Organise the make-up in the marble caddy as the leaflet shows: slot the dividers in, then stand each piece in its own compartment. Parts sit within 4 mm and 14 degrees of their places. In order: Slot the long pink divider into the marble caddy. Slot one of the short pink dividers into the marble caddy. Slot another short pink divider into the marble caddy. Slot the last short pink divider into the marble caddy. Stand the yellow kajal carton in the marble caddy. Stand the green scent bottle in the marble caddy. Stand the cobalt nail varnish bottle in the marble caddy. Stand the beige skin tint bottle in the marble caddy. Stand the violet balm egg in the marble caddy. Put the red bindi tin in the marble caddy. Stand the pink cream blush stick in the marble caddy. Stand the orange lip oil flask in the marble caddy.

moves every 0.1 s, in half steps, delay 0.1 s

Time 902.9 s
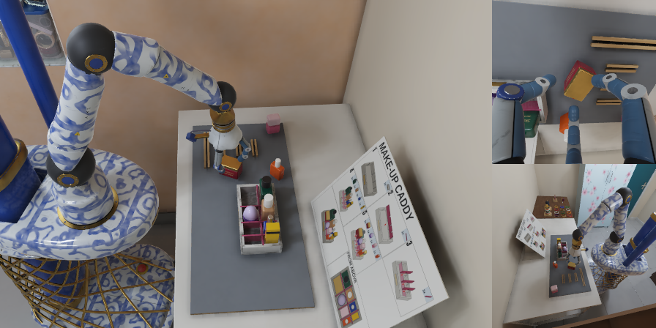C549 R490742458504600508538491592063t500460647i534519647m466519647e429629429

R503526501500498500500
R503530501
R500530500
R500524500
R500518500500500500500
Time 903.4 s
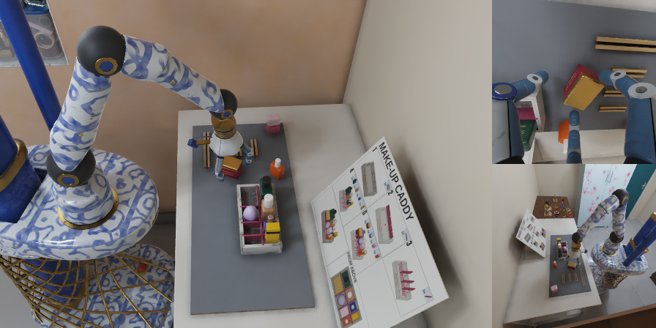C549 R491748459503600508537491592081t500451647i542524647m458525647e433631429

hold
hold
hold
Rt500506500i495497500m505497500
Rt500511500i490494500m509494500
R500500500t500512500i490494500m510494500
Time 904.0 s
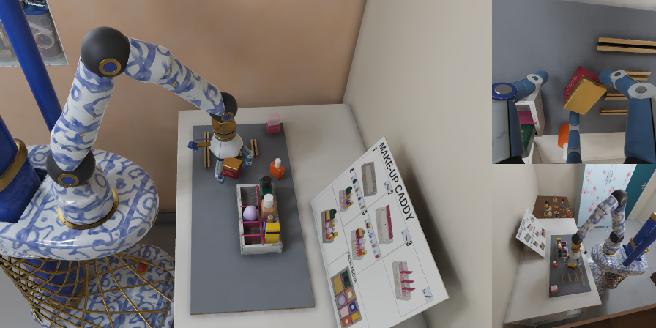C549 R491750459503600508537491592080t500452647i541524647m459524647e434632430

Rt500504499i495497499m505497499
Rt500504498i491495497m510495497
Rt500508497i484492495m516492495
Rt500509497i483492495m517491495
hold
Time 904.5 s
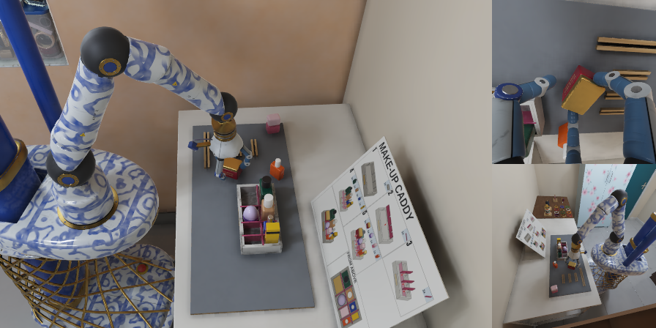C549 R491750459503600508537491592061t500465645i536517646m464518646e434632430

R500498500m516496496
R500494500t500499501i485497497m515498497
R500484500500506500500t500498501i486498497m514498497
R500470500500516500500t500498501i487499498m513499498
R501450497498530501500t500498501i488499498m512499498
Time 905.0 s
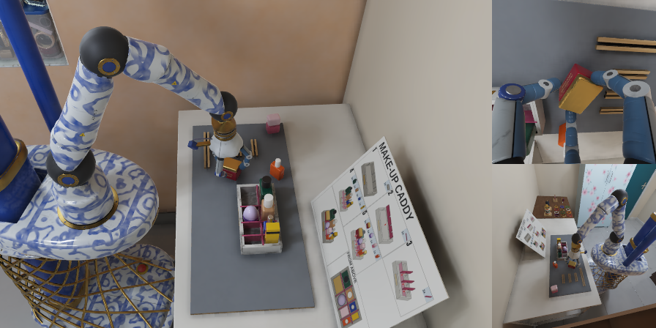C549 R491749459503600508538491592056t500470644i536514646m464515646e433631430

R504432492499544503500
R505420484499560503500t500498500i488499498m511499498
R511418475501570502500i489500498m511500498
R517430458500574500500t500499500
R526450440500576500500t500501500i487499498m512499498
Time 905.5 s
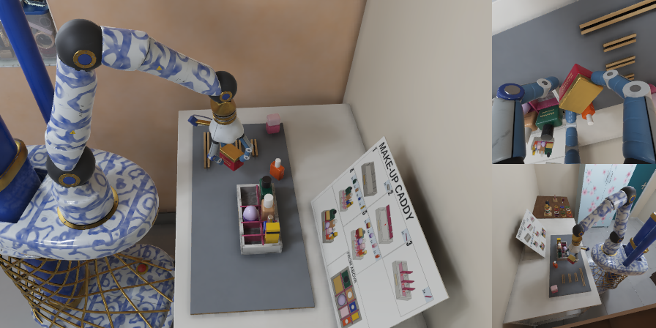C549 R492730455506600505578492562058t500467645i536515646m464515646e421627428

R533480423500574500500t500503500i485497497m515497497
R535508416500568500500t500503499i484497496
R527538438499550498500i485497497
R514556468499528498500t500499500i486498497m513498497
R505554490499512498500i488499498m512498498
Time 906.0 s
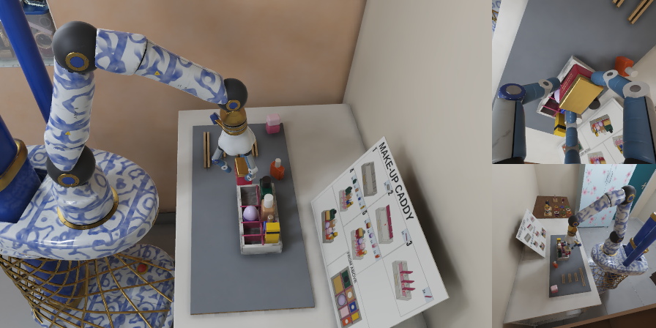C549 R500729438508600502599492513056t500470644i536515646m464515646e424627427

R501538496t500498501m512499498
R497518499
R498506501t500499500
hold
hold
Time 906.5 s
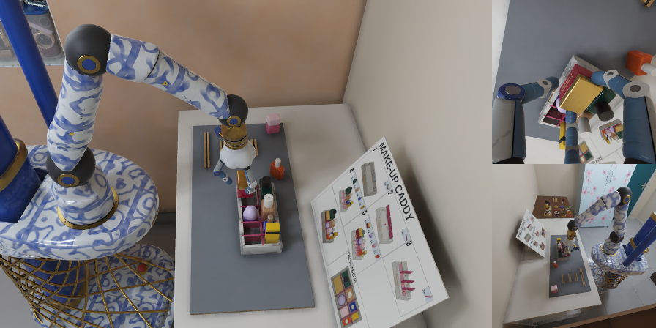C549 R500737437509600501599491507058t500468645i536515646m464515646e428629427

R506502494
R511506490499498498500t500501500i487498497m513498497
R513508489499498496500i486498497m514498497
R511506490499500496500
R506506494
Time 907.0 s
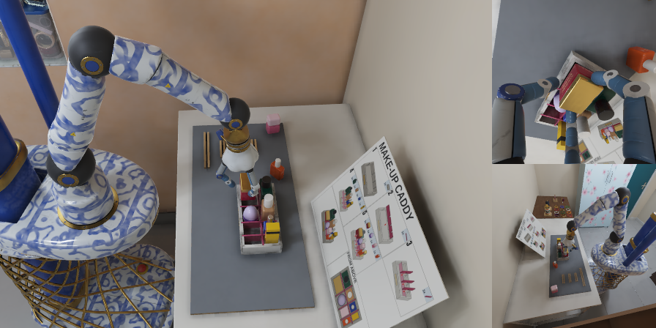C549 R502739435510599500599490508057t500468645i536515646m464515646e430629427

R503508497i487498498m513498498
R500508500
R499510498t500499500i488499498m512499498
R500514500
R500516500
